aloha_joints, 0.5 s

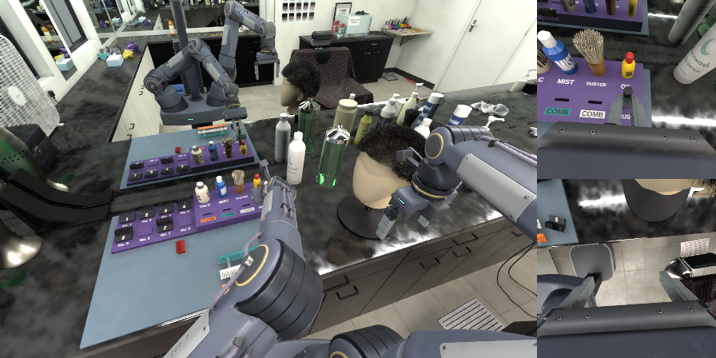R joints 2 -15 -21 106 -24 80 -20, 261 -420 244, 0 0 -100, 0 -100 0, 110. L joints -72 79 -54 71 11 28 44, 593 -172 102, 71 0 -71, 1 -100 0, 13. Torso joints 581. Base. Camera 51 -27 682, 71 -21 -67, -29 -96 0
[-1.249, 1.373, -0.944, 1.235, 0.188, 0.483, 0.777, 0.12, 0.036, -0.266, -0.370, 1.858, -0.424, 1.403, -0.356, 1.00, 0.581, 0.000, 0.000, 0.000]

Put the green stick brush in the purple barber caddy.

[-1.242, 1.410, -0.936, 1.241, 0.195, 0.446, 0.794, 0.09, 0.036, -0.265, -0.370, 1.858, -0.424, 1.403, -0.356, 1.00, 0.581, 0.000, 0.000, 0.000]
